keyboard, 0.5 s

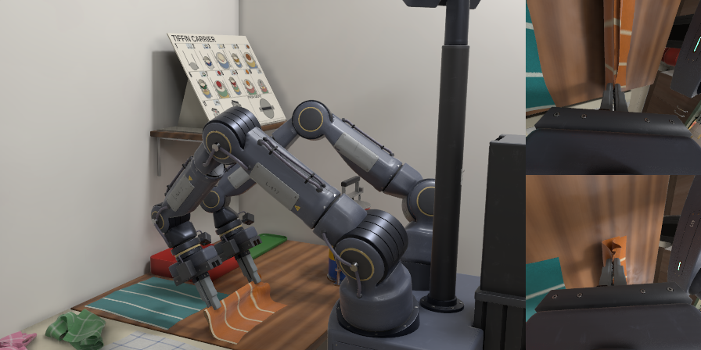R -18 562 1595, 45 86 -25, 75 -51 -42, 2. L -106 562 1427, 45 86 -25, 75 -51 -42, 2. Base. Camera 625, 0 18 98, 100 -1 0

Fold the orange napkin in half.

R> a24 f26 w13 k3 l5 x2 L> a23 f26 w13 k3 l5 x2
